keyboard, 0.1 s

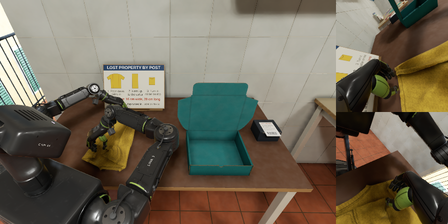R -346 692 629, -1 100 1, -96 0 -27, 26, tips 15 27 125, 21 67 125, 4 67 125, -12 67 122, -28 69 109. L -304 700 920, 9 100 2, -98 10 -16, 26, tips 14 -26 125, 21 -67 125, 4 -67 125, -13 -68 122, -28 -70 109. Base. Camera 1572, 0 60 80, 100 1 0

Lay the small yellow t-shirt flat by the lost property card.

R> d2 r3 e4 x1 L> a4 r1 middle 0 -1 0 ring 0 -2 0
